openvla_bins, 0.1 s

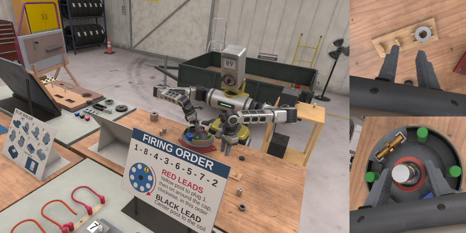R 156 71 1430, 49 78 38, -8 47 -88, 52. L 267 188 1194, -6 88 47, -43 -45 78, 27. Base. Camera 865, 6 -88 -47

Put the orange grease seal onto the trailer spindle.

128 135 132 128 128 128 96 128 128 128 128 128 128 63 128 128 128
